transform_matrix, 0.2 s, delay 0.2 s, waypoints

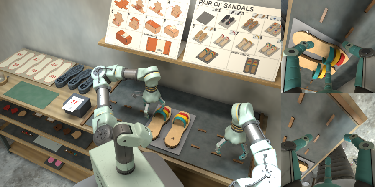R 518 -61 118, 0 0 -100, -74 -67 0, 93, tips 0 -55 147, 48 28 147, -47 27 147. L 350 348 113, 1 0 -100, -7 100 0, 85, tips 0 50 147, 43 -25 146, -45 -25 146. Base. Camera -174 -482 1076, 37 66 -65, 87 -50 -2
right matrix: 0.674 -0.739 -0.001 0.518 -0.739 -0.674 -0.001 -0.061 0.000 0.001 -1.000 0.118; gripper: 0.093; thumb: 0.000 -0.055 0.147; index: 0.048 0.028 0.147; middle: -0.047 0.027 0.147
left matrix: -0.997 -0.071 0.010 0.350 -0.071 0.997 0.002 0.348 -0.010 0.002 -1.000 0.113; gripper: 0.085; thumb: 0.000 0.050 0.147; index: 0.043 -0.025 0.146; middle: -0.045 -0.025 0.146
base: 0.000 0.000 0.000

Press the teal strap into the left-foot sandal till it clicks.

right matrix: 0.665 -0.747 -0.003 0.518 -0.747 -0.665 -0.011 -0.061 0.006 0.009 -1.000 0.118; gripper: 0.094; middle: -0.047 0.026 0.147
left matrix: -0.997 -0.074 0.009 0.347 -0.074 0.997 0.010 0.347 -0.010 0.009 -1.000 0.093; gripper: 0.084; index: 0.043 -0.025 0.147; middle: -0.044 -0.026 0.147
